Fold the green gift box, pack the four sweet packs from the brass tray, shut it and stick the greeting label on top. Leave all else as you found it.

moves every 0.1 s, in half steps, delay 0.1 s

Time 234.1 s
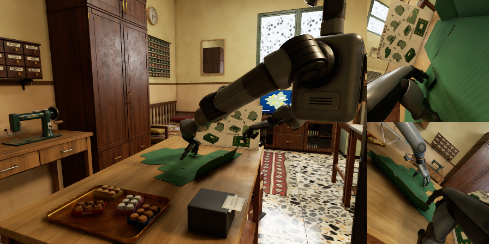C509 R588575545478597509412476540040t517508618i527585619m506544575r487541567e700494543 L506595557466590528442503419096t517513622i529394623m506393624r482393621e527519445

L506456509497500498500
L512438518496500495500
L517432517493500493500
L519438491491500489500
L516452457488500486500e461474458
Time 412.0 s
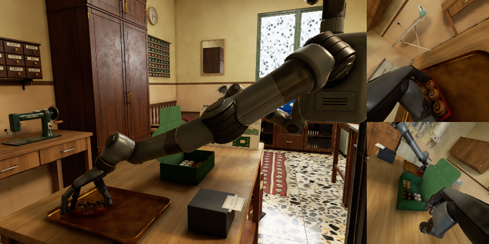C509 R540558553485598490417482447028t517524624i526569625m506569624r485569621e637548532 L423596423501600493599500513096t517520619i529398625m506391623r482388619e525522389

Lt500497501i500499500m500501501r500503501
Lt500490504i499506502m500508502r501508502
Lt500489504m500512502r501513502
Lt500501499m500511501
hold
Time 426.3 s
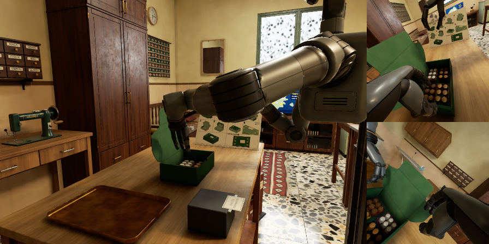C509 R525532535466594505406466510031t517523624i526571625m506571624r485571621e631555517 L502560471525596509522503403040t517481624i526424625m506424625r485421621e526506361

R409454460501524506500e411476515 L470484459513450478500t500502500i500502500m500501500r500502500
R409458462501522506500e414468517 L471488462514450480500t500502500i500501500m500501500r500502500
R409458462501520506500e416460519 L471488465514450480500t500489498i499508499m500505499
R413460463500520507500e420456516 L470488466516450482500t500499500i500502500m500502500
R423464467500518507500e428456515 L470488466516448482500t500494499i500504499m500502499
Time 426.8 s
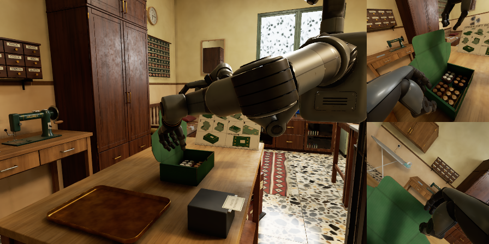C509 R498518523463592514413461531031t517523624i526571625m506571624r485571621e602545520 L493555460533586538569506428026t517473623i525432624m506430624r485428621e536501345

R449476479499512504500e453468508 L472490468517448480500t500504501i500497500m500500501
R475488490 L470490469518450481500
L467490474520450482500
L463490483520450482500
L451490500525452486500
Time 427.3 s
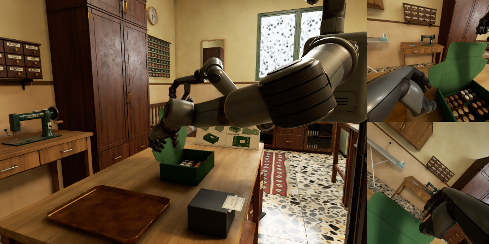C509 R491514520462591516416459536031t517523624i526571625m506571624r485571621e595541521 L485553454524574563593501463031t517477624i526430624m506430625r485429621e544504339

L438492518530454489500
L433496536533464494500
L435498547533474499500
L455500539523484502500
L477498523510492503500
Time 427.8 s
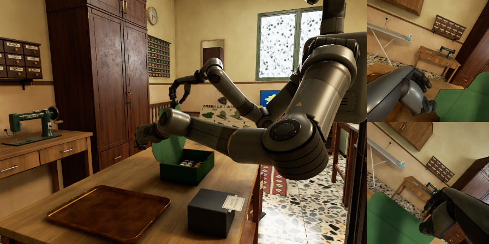C509 R491515520462591516416459536031t517523624i526571625m506571624r485571621e595541521 L468550461505553585600499495031t517477624i526429624m506430625r485429621e550529349

L493498510503496502500
hold
hold
hold
R496520502t500504500i500497500m500497500r500498500
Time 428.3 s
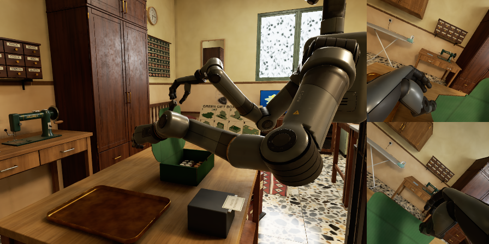C509 R491515520462591516416459536031t517523624i526571625m506571624r485571621e595541521 L467550463502550586600500498031t517477624i526429624m506430625r485429621e550534354

R492542504t500506500i500495500m500495500r500496500 L500500500
R490550503m500495500r500496500
R490546503t500505500i500495500m500495500r500496500
R494530501t500505500i500495500m500495500r500496500
Ri500495500m500495500r500496500
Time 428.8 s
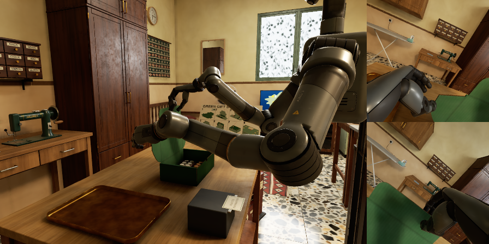C509 R489525521463591516416459536018t517530624i525565625m506564625r486566621e599544520 L467550463502550586600500498031t517477624i526429624m506430625r485429621e550534354

Rt500505500i499495500m500495500r500496500
Rt500505500i499495500m500495500r500496500
Rt500505500i499495500m500495500r500496500
Rt500505500i499494500m500495500r500496500
Rt500505500i499494500m500495500r500496500
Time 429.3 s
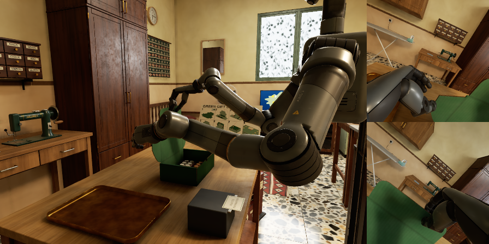C509 R489525520462591516416459536004t517537624i524557625m506557625r486560621e600544520 L467550463502550586600500498031t517477624i526429624m506430625r485429621e550534354

R502500501500500503500t500502499i500498499m500499499r501494500
R506502499506500516500t500506497i500497498m500499498r501492500
R510504497512502531500t501512495i500495497m500498498r500499500
R516504494518502537500t502515495i500494498m500497499r500497499
R520504492518500540500r500496498
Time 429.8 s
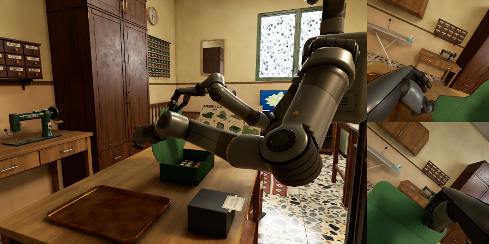C509 R490526520449584522423445533001t517538623i524555624m506556624r487556622e605547520 L466550463502550586600500498031t517477624i526429624m506430625r485429621e550534354

R520506492515500540500t502513496e570528491
R521508491515500540500i499493497m500496498e568524484
R521512491518500540500e565522475
R524514490518500540500e562520468
R527520490517502539500e556514476
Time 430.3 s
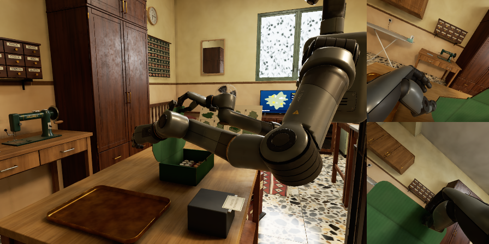C509 R495527518424556533449417522002t517538623i524557625m506556625r487557622e623554516 L467550463502550586600500498031t517477624i526429624m506430625r485429621e550534354

R528532488516502536500e550504501
R523544489515500535500e536492535
R519556491513498534500
R511562495513498534500t502509497i499491497m500494497r501492497
R501562498514500532500
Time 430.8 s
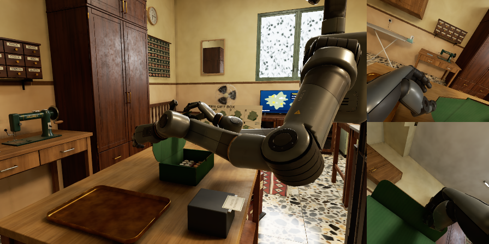C509 R502535515411524538478403509000t516542622i524556625m506557625r487557622e635554520 L467550463502550586600500498031t517477624i526429624m506430625r485429621e550534354

R494560501512500528500
R490548503508500523500 L498500499
R494518501503500507500
R500486500494500488500
R502464501487502474500t503511496i500494498m500497499r500497499 L500500500
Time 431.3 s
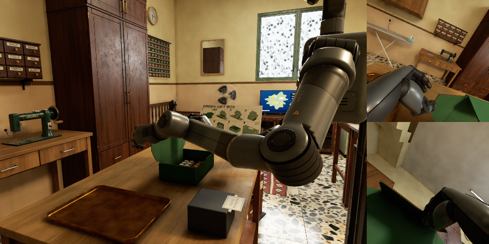C509 R501544515408506539494400502000t516539623i524555624m506555624r487554621e629551526 L467550463502550586600500498031t517477624i526429624m506430625r485429621e550534354

R500454503486502471500
R499468502491500481500e521512473
Re509506484
R499500502
Rr500496498
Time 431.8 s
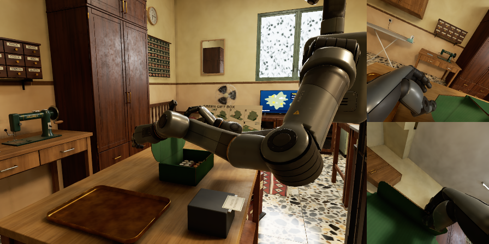C509 R502537515411524538478403509000t517540623i524555624m506555624r487554622e635554521 L467550463502550586600500498031t517477624i526429624m506430625r485429621e550534354

Rt502508497i500496498m500498499r500497498
Rt501503499i500498499m500499499r500499500
Rt500499500i500501500m500501500r500501500
Rt500499500i500501500r500501500
Rt500498500i500502500m500502500r500502500
Rt500498500i500502500m500503500r500502500
Rt500494500i501506500m500506500r499508500
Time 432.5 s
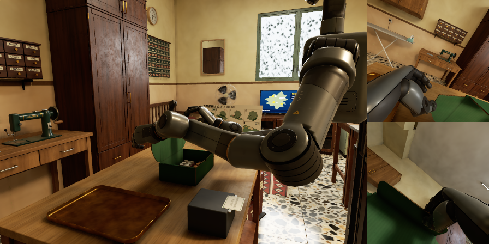C509 R502537515411524538478403509002t517538623i524557624m506557624r487556622e635553521 L467550463502550586600500498031t517477624i526429624m506430625r485429621e550534354

Rt500489500i501513500m500511500r499515500
Rt500487500i501516499m500511500r499513499
Rm500509500
Ri500503500m500505500r500502499
Ri500498501
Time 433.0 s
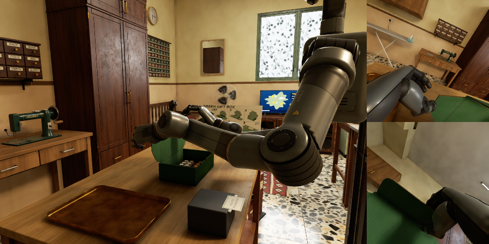C509 R502537515411524538478403509030t517525623i526573624m506570624r485571621e635553521 L467550463502550586600500498031t517477624i526429624m506430625r485429621e550534354

Rm500499500r500499500
hold
R507498500498500499500i500499500r500498500
R533488502497502498500
R560480506492504494500r500499500
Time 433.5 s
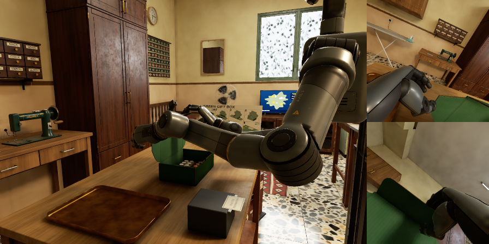C509 R502537515411524538478403510032t517523623i526571625m506571624r485571621e636554521 L467550463502550586600500498031t517477624i526429624m506430625r485429621e550534354

R565482522475502490500
R557488541459498488500
R539496552450496487500
R525502557449494486500e530504465
R520504558447494485500e519498494
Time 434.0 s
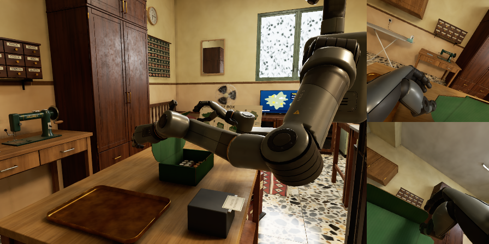C509 R516534522414542528469412535031t517523623i526571625m506571624r485570621e652554514 L467550463502550586600500497031t517477624i526429624m506430625r485429621e550534354

R520506558447494485500e516486533
R520508558447494485500e516474563
R520508558446494483500e519462577
R518510557446494483500e518454582
R514512556447494485500
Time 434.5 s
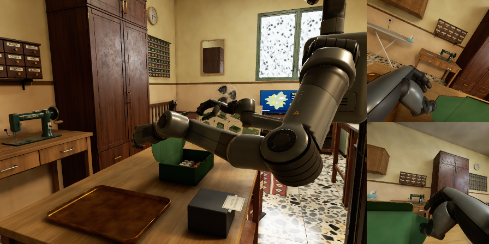C509 R522536537420560497455443569031t517523623i526571625m506571624r485570621e657549524 L467550463502550586600500498031t517477624i526429624m506430625r485429621e550534354

R505516558447490485500
R493520559447486485500
R467530560452482488500
R441538559459480493500
R426540553468478497500
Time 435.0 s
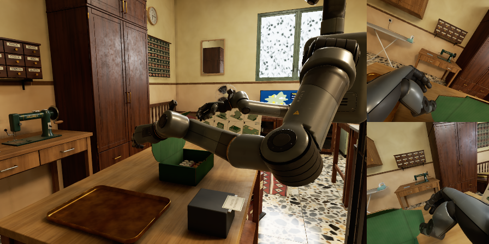C509 R521541552431559459441487579031t517523623i526571625m506571624r485570621e658532546 L467550463502550586600500498031t517477624i526429624m506430625r485429621e550534354

R425536540479480502500
R447524526489488502500e442454537
R475514511496494502500
R493506503500498500500
hold
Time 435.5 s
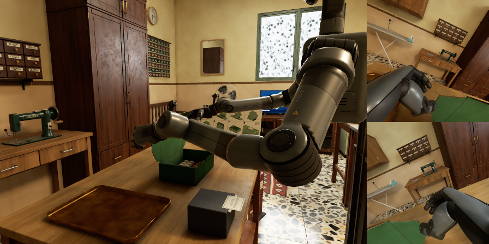C509 R506548561438550439429500571031t517523623i526571625m506571624r485570621e643518559 L466550463502550586600500498031t517477624i526429624m506430625r485429621e550534354

hold
hold
R492506480t500501500i500498500m500497500r500498500 L507506522t500497500i500501500m500504499r500504500
R489510460t500503500i500495500m500495500r500495500 L514510542500502500500t500495500i500504500m500506499r501506500
R485512452500502500500m500495500 L516512550t500495500m500506500r501506500
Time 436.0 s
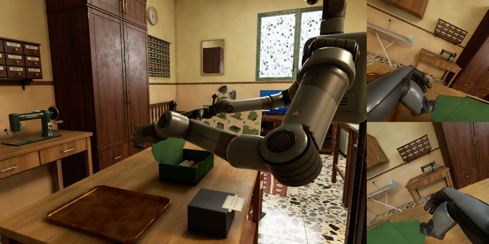C509 R505549559439550439429500571031t517523623i526570625m506570624r485570621e642520558 L467550465502550586600500497030t517476624i526429624m506430625r485429621e550535355

R486510458t500503500i500495500m500495500r500495500 L514510546t500495500i500504500m500505500r501506500
R490506473t500503501i500495500m500495500r500495500 L511506530t500496500i500504500m500505500r501506500
R497502490i500495500m500495500r500495500 Lt500496500i500504500m500505500r501506500
Rt500504500i500495500m500495500r500495500 L500500500t500496500i500504500m500505500r501506499
Rt500505500i500495500m500495500r500495500 Lt499496500i500504500m500505500r501506499
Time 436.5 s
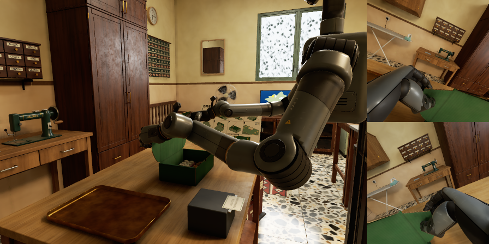C509 R502551551438550440430500572018t517527624i525563625m506562625r486562621e640529553 L470552474503550586600500497015t517469624i525436624m506439625r486439622e551540363

Rt500506500i500495500m500495500r500501500 Lt499495500i500504500m500505500r500501500
Rt500505500i500495500m500495500r500502500 Lt499500500i500504500m500505500
Rt500505500i500495500m500495500r500502500 Lt500501500i500504501m500505500
R501500498499502502500t500505500i499495500m500500499 L503500500500498500500i500504500
R505500493500512500500t500503500 L508500499500488500500i499505500m500500499
